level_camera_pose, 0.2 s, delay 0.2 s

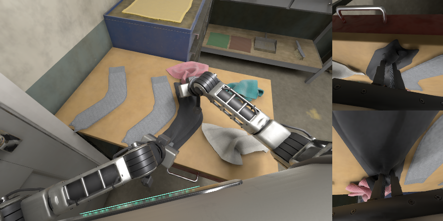R 87 515 434, -18 82 55, -95 -1 -31, 13. L 6 515 186, 31 82 48, -85 0 53, 13. Base. Head -12 57. Camera 1339, 0 84 54, 100 0 0
R522629359482582555405499469013 L502629296531582548415500553013 B500500500 E500500

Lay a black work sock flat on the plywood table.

R522629359482582555405499469027 L502629296531582548415500553027 E501500
